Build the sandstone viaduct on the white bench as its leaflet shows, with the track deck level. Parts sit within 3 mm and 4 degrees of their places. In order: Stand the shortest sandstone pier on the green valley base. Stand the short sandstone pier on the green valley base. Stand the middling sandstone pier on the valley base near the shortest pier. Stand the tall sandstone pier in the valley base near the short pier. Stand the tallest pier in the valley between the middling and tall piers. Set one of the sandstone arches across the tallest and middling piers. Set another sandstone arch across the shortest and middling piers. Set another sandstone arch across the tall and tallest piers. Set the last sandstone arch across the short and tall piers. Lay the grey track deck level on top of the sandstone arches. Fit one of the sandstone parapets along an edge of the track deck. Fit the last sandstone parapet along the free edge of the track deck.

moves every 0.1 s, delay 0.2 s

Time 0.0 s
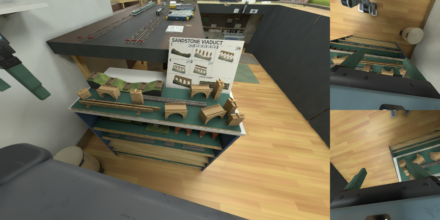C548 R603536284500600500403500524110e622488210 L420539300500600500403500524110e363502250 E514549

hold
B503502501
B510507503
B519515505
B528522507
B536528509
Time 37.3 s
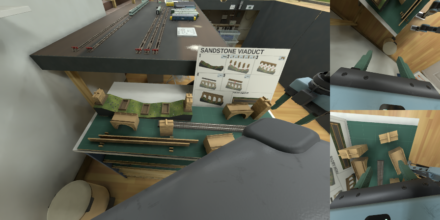C549 R608581311499600500523501403073e646536243 L388540308500600500543500410070e385510236 E474550

R524519496e498503487
R511513499
R502505500500501500500
hold
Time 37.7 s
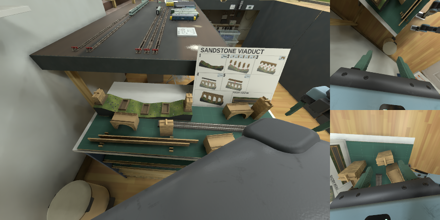C549 R626588307500600500522500402073e645537232 L388539308500600500543500410070e385510236 E474550

hold
R500511500500499500500
R500523500
R500527500
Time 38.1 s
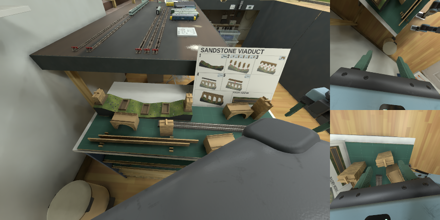C549 R626588308500600500522500402073e645537232 L388539308500600500543500410070e385510236 E474550

R500525500
R499518500e500504503
R500511500e500504502
Re500502501
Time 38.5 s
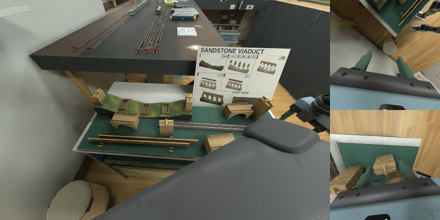C549 R626600307499600500522500403073e645538232 L388539308500600500543500410070e385510236 E474550

R500501500
hold
R500500500500500500475
hold
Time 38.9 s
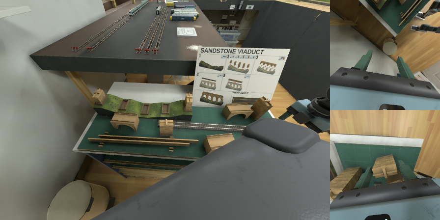C549 R626602308499600500522500403073e645539232 L388540309500600500543500410070e385510236 E474550

hold
hold
R500499500
R500496500
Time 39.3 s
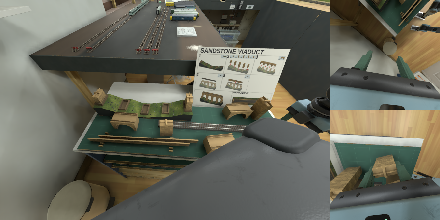C549 R626602308499600500522500403056e645539232 L388540309500600500543500410070e385510236 E474550

R500490500
R500481500
R500472500e500498499
R499460500e500498501
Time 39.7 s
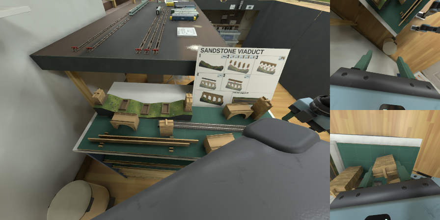C549 R626599308499600500522500403056e645538232 L388540308500600500543500410070e384510236 E474550

R497452500e500496505
R491449501499501500500e501486508
R482451504500502500500e499471513
R469462508500502500500e499470520
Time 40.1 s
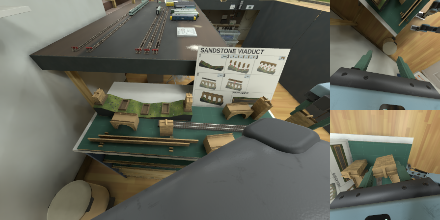C549 R625581308500600500522500402056e645537233 L388540308500600500543500410070e384510236 E474550

R457474510499502500500e501489533
R450485512500502500500e502502541
R448493512500502500500e500504545
R447498511500502500500e497504549
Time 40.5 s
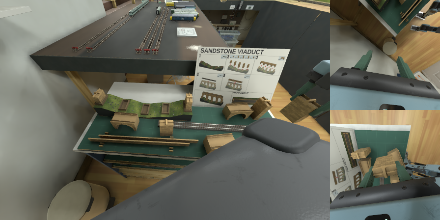C549 R610566311500600500519500402056e645528242 L388540309500600500543500410070e385510236 E474550

R447500511500502501500e493508553
R447500512500503501500
R448500512500503500500
R447500512500502500500
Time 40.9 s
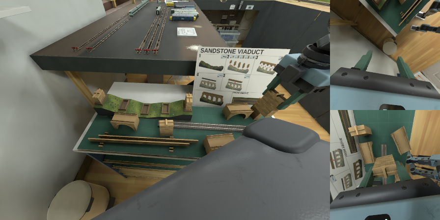C549 R590565315500600500516500401056e644530263 L388540309500600500543500410070e385510236 E474550

R447500512500502500500
R447500512500503501500
R447500512500503501500e456516555
R447500512500502500500e454506548
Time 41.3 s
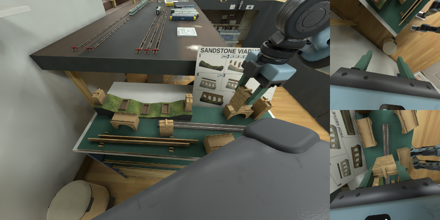C549 R565565321500600500512500401056e633538291 L388540308500600500543500410070e385510236 E474550

R446499512500502500500e457496540
R446500512500503501500e459486532
R447500512e458481527
R448499511500502500500e458477523
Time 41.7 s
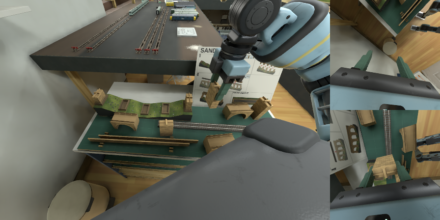C549 R545565326500600500509500400056e614542312 L388540308500600500543500410070e385510236 E474550

R447499511500502501500e457474519
R447500512500503501500e456477516
R447500513500503501500e454485514
R447499513501502501500
